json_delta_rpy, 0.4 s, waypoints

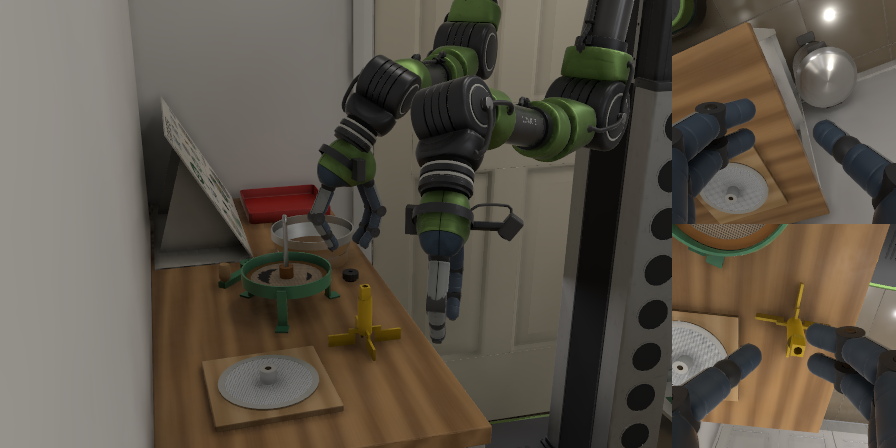R 506 228 165, 0 1 -100, -96 -27 0, 31, tips 0 -24 145, 12 23 147, -12 23 147. L 464 533 177, -1 0 -100, 43 90 0, 39, tips 0 29 146, 12 -28 147, -12 -27 147. Base. Camera 737 1267 569, -19 -92 -34, -98 20 -1

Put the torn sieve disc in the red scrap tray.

{"right": {"position": {"x": 52.7, "y": -80.8, "z": 45.1}, "rotation": {"roll": -0.6, "pitch": 0.0, "yaw": -30.5}, "grip": 0.28, "thumb": {"thumb_x": 0.0, "thumb_y": -2.7, "thumb_z": 0.0}, "index": {"index_x": 0.0, "index_y": 2.6, "index_z": 0.0}, "middle": {"middle_x": 0.0, "middle_y": 2.7, "middle_z": 0.0}}, "left": {"position": {"x": 78.2, "y": -75.3, "z": -38.6}, "rotation": {"roll": 0.2, "pitch": -0.5, "yaw": -17.6}, "thumb": {"thumb_x": 0.0, "thumb_y": 0.3, "thumb_z": 0.3}, "index": {"index_x": 0.0, "index_y": -0.1, "index_z": 0.2}, "middle": {"middle_x": 0.0, "middle_y": -0.3, "middle_z": 0.1}}, "base": {"forward": 0.3, "left": -0.7, "turn_left": 0.0}}
